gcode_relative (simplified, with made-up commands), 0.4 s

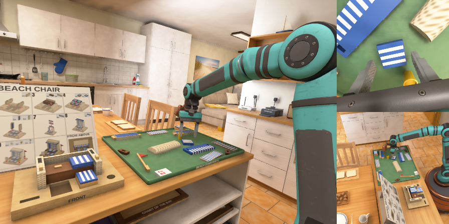R 730 98 858, -1 1 -100, 9 100 0, 66. Base. Camera -127 427 1136, 95 -24 -18, -22 -97 9

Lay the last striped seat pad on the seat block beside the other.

G91 G1 X0.5 Y-0.3 Z0.1
